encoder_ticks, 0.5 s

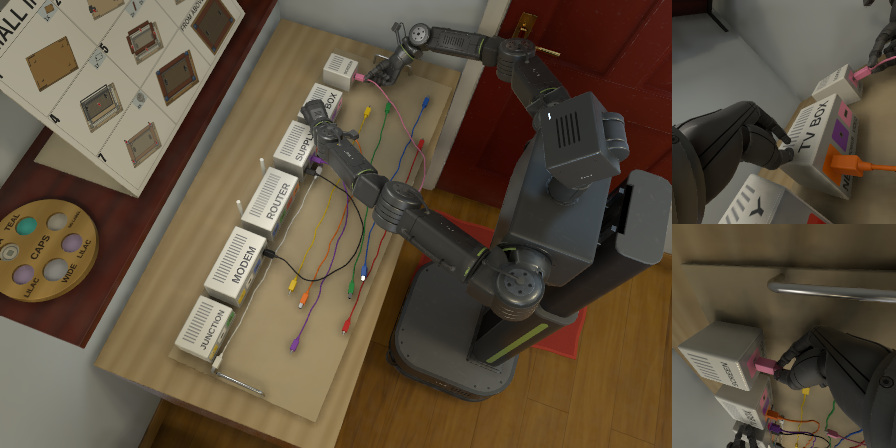R joints 44 61 -57 56 131 -55 96, 582 -416 54, 66 75 -5, -5 -2 -100, 0, tips 11 35 104, 15 49 106, 5 37 54, -8 34 49, -18 34 44. L joints 81 -18 -130 26 22 9 95, 664 -203 95, 31 -36 -88, -56 68 -48, 0, tips 10 -32 103, 13 -51 106, 5 -36 62, -8 -34 56, -18 -33 50. Torso joints 729. Base. Camera 297 655 1397, 13 -39 -91, -93 -37 3
2545,2738,1404,2682,3538,1426,3146,0,11,35,104,15,49,106,5,37,54,-8,34,49,-18,34,44,2964,1838,563,2341,2296,2147,3129,0,10,-32,103,13,-51,106,5,-36,62,-8,-34,56,-18,-33,50,729,0,0,2048

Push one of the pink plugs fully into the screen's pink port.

2557,2718,1405,2651,3535,1419,3138,0,14,49,98,16,33,99,5,38,53,-9,36,47,-18,35,43,2890,1776,529,2175,2229,2224,3206,24,19,-7,107,13,-52,106,5,-36,62,-8,-34,56,-17,-33,50,729,0,0,2049
